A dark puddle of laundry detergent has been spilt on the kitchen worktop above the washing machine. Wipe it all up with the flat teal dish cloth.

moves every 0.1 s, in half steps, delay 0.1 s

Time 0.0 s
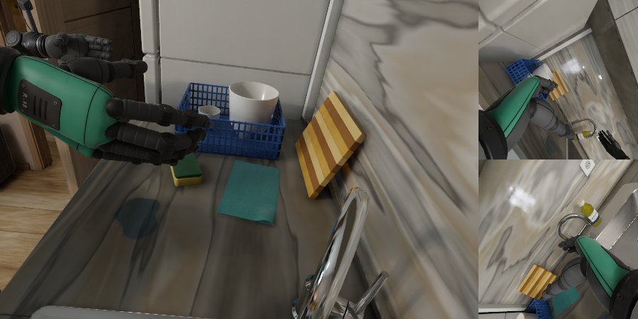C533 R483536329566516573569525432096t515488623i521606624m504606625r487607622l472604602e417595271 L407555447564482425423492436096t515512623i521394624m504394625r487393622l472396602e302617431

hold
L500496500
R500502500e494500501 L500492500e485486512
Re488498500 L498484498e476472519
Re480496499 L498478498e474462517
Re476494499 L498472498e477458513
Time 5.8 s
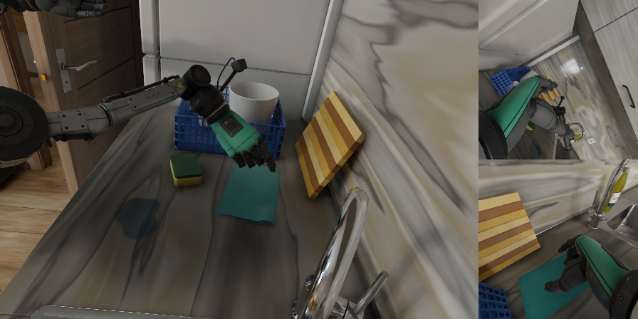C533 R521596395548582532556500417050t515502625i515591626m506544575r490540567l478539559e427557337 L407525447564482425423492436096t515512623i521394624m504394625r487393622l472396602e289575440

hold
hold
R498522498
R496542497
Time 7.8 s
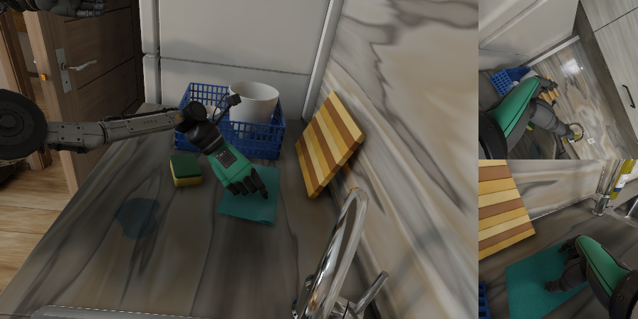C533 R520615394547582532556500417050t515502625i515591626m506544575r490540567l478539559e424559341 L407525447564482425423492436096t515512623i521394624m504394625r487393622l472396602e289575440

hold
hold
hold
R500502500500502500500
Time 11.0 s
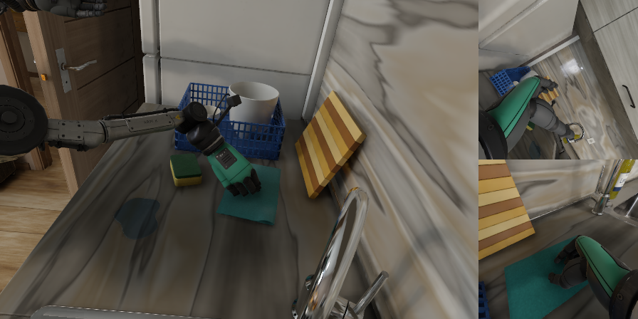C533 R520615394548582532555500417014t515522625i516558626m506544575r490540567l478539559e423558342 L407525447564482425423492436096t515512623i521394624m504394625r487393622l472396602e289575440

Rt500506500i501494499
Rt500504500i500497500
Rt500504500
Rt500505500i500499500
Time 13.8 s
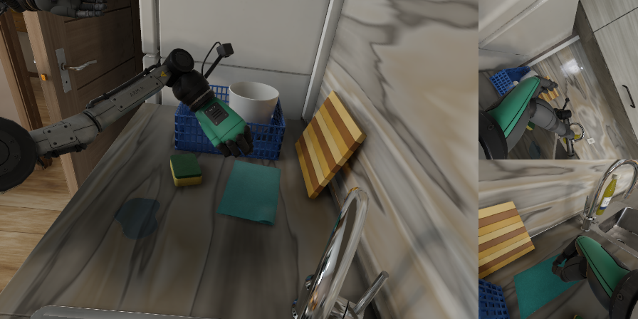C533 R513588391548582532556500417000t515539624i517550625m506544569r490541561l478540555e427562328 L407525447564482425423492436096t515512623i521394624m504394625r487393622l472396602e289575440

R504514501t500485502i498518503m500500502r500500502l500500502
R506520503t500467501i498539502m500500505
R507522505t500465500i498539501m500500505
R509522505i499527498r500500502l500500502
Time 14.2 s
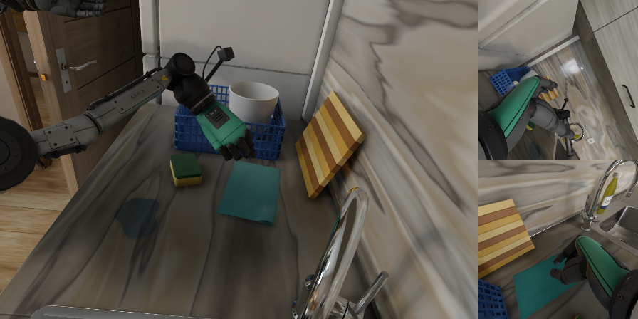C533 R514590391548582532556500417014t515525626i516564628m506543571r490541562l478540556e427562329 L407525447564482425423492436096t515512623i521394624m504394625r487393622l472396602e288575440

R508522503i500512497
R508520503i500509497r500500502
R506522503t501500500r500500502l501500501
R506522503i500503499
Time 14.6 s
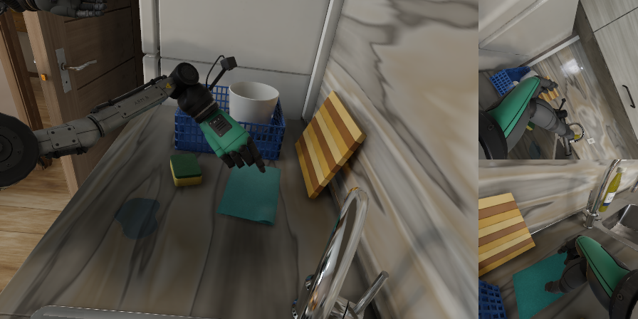C533 R516595392547582532556501417051t514501624i515590627m506544574r490541564l478540558e426562331 L407525447564482425423492436096t515512623i521394624m504394625r487393622l472396602e288575440

R506522503t500501500
R508522503i500499500l500499501
R509522505
R506522503
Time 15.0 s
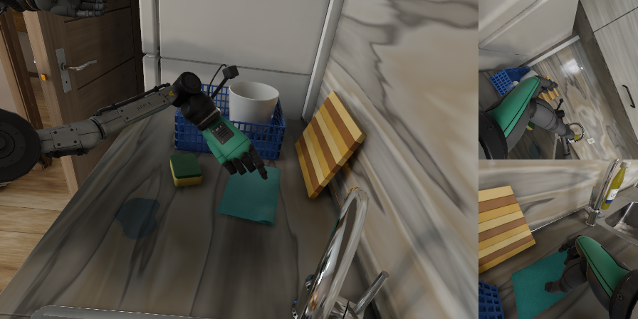C533 R517600392547582532556500417052t515502624i515593626m506544574r490541566l479540559e425562333 L407525447564482425423492436096t515512623i521394624m504394625r487393622l472396602e288575440

R506522503
R504522503
R504522503
R504520501
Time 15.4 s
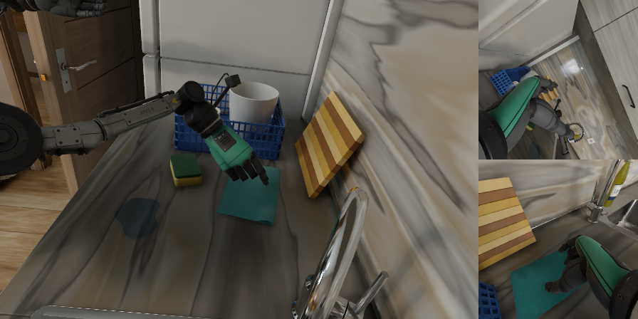C533 R518604393547582532556501417051t515502624i515592626m506544574r490541566l479539560e425561335 L407525447564482425423492436096t515512623i521394624m504394625r487393622l472396602e288575440

R504520499
R502518500
R500520500
R500518500
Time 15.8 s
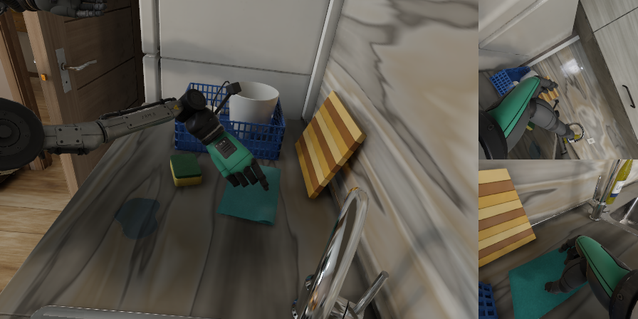C533 R519608393547582532556500417051t515502624i515592626m506544574r490541566l479539560e424560337 L407525447564482425423492436096t515512623i521394624m504394625r487393622l472396602e288575440

R500518500
R500518500
R500520500
R500520500
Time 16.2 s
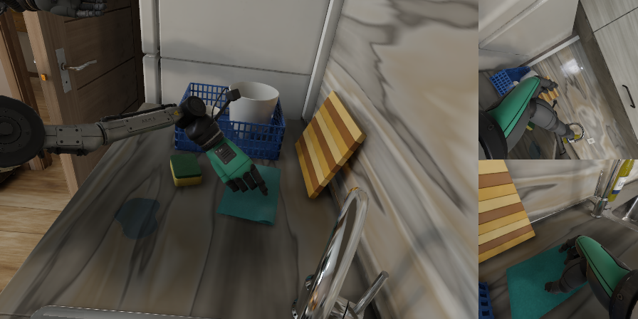C533 R519612394547582532556500417051t515502624i515592626m506544574r490541566l479539560e424560339 L407525447564482425423492436096t515512623i521394624m504394625r487393622l472396602e288575440

R500518500
R500516500
R500514500
R498514500500502500500t500501500
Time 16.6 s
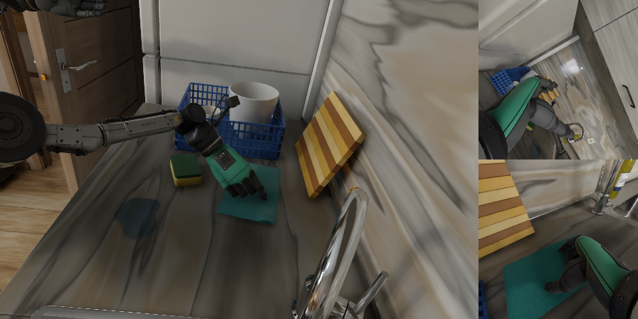C533 R519616394548582532556500417051t515502624i515592626m506544574r490541566l479539560e423560341 L407525447564482425423492436096t515512623i521394624m504394625r487393622l472396602e288575440

Rt500505500i499495500m500500499r500500499l500500499
Rt500510500i499490500m500500497r500500497l501500497
hold
R500512498t499507500i499492500m500500497r500500497l501501497
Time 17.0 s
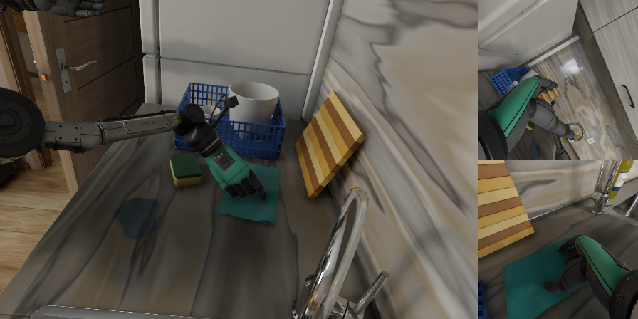C533 R519616394549581532555500417048t516505624i516591625m506544573r490541565l479539558e423559342 L407525447564482425423492436096t515512623i521394624m504394625r487393622l472396602e288575440

Rm500500497r500500497l500500498
Rt498502500m500500497l500501498
Rr499501499
Rt498505500i499492500m500500501r500501501l500500501
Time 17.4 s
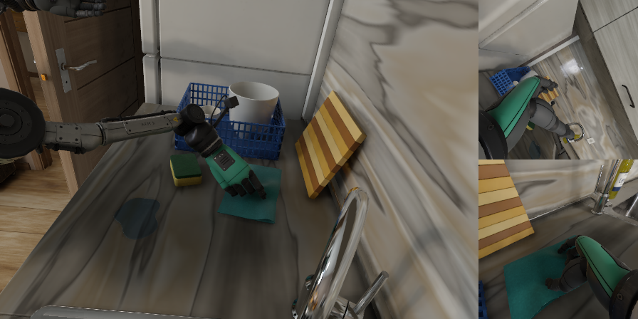C533 R519616394549581532555499417042t517509624i516588625m506544569r490540561l479540555e423559342 L407525447564482425423492436096t515512623i521394624m504394625r487393622l472396602e289575440

Rt499516499i500482499m500500501r500501500l500500501
Rt500527496i501471496m500500499r500501499l500500499
Rt500530493i501469493m500500497r500500497l500501498
Rt500526492i502474492r500500497
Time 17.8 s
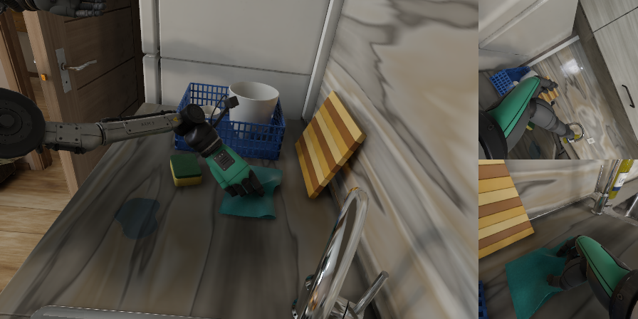C533 R519616394549581532555500417021t518522624i517573625m506544569r490542561l479540555e423559342 L407525447564482425423492436096t515512623i521394624m504394625r487393622l472396602e288575440

Rt499519494i501483495m500500497l500501498
Rt499513496i501489497m500500497r500501498l500501498
R500504498t500514495i502488496m500501498l500501498
Rt500516494i502486495m500501498r499501498
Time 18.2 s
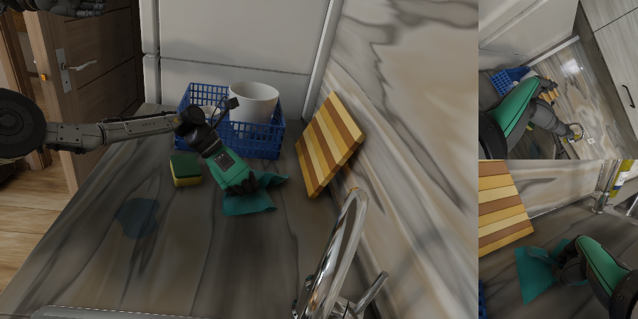C533 R519617394548581532555500417000t518539620i517554621m506544564r490542558l478541553e423559342 L407525447564482425423492436096t515512623i521394624m504394625r487393622l472396602e288575440

Rt500517494i502484494m500501499
R500498498t500518493i503483493
R500484498t501520492i504482492
R500464498t501521491i504481491
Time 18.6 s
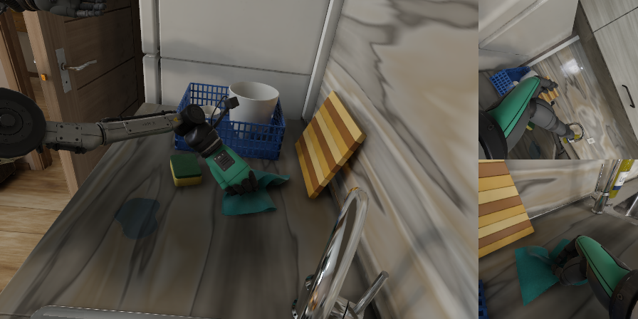C533 R519616394548582532555500417000t518540621i517555622m506545563r490543556l478542551e423559341 L407525447564482425423492436096t515512623i521394624m504394625r487393622l472396602e288575440

R500442498i504480491
R495432495
R489430495500498500500t501521491e514504466
R485432492i504479490
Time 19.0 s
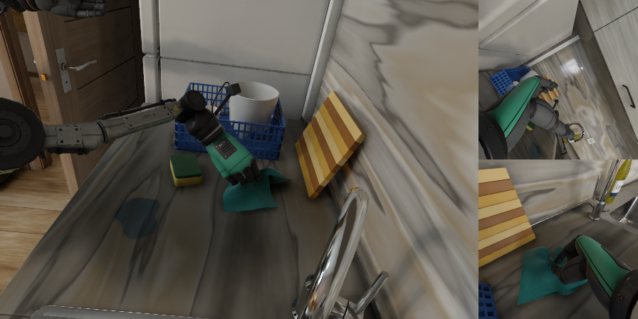C533 R519607393548582532555500417000t517540622i517555623m506545563r490543556l478542551e424561337 L407525447564482425423492436096t515512623i521394624m504394625r487393622l472396602e289575440

R478434489t501522490
R474442485i504478490
R474452487t501523490
R481468490
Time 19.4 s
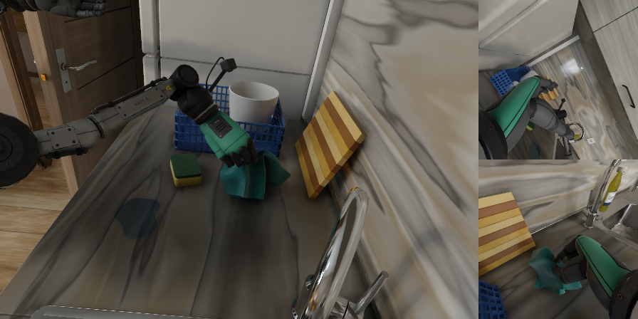C533 R515594391548582532556500417000t518540622i517555623m506545563r490543556l478542551e426562330 L407525447564482425423492436096t515512623i521394624m504394625r487393622l472396602e288575440

R489484495i504477489
Rt501524489
hold
Ri505476488
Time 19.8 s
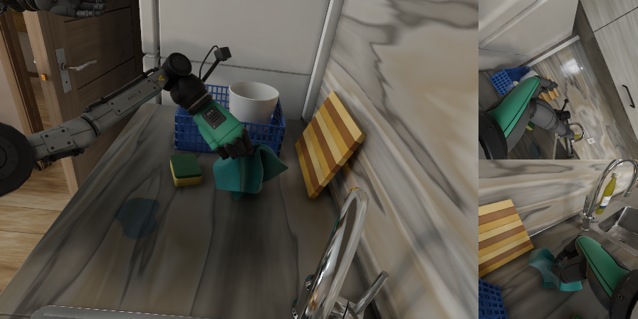C533 R512589390548582532556500417000t517539623i516555624m506545563r490543556l478542551e426563327 L407525447564482425423492436096t515512623i521394624m504394625r487393622l472396602e289575440

hold
Rt502525488
hold
hold
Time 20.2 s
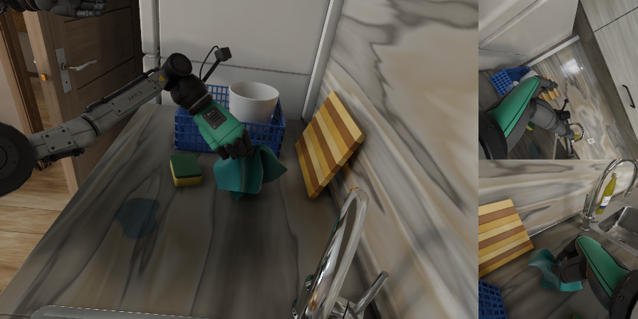C533 R512590390548582532556500417000t517539623i516554624m506545563r490543556l478542551e426563327 L407525447564482425423492436096t515512623i521394624m504394625r487393622l472396602e288575440

hold
hold
hold
hold
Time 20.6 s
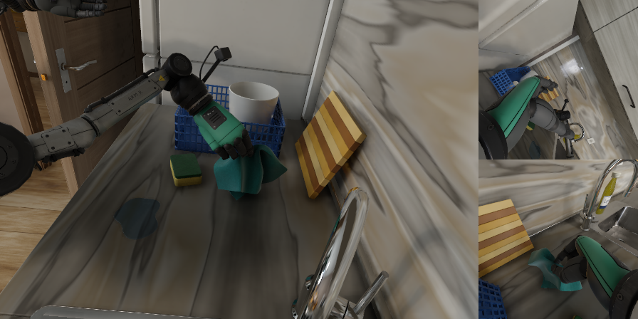C533 R512590390548582532556500417000t517539623i516554624m506545563r490543556l478542551e426563328 L407525447564482425423492436096t515512623i521394624m504394625r487393622l472396602e288575440

R472500485498496502500
R444502469496490502500
R420504454496486502500e487542415
R411504447497486504500e484536407
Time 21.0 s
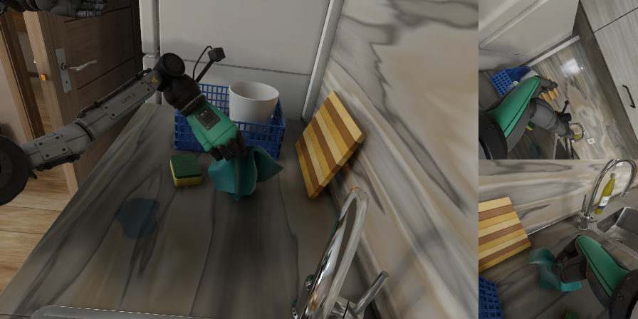C533 R507590388546583533558500418000t517539623i516554624m506545563r490543556l478542551e425567322 L407525447564482425423492436096t515512623i521394624m504394625r487393622l472396602e288575440

R404504446495484505500e482530408
R403506448495484505500e479524412
R403506448495484505500e475516414
R403506448495484507500e474510419
